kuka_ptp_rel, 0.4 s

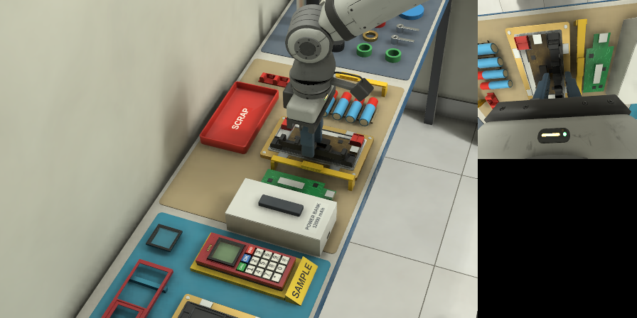R joints -7 31 94 1 55 11, 617 66 38, -1 1 -100, 9 100 1, 29. Torso joints 353. Camera 387 948 896, 28 -66 -70, -95 -32 -7

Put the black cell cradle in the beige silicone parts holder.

PTP_REL {A1 -0.02, A2 0.03, A3 0.01, A4 0.00, A5 -0.03, A6 0.05}
GRIP(0.0)
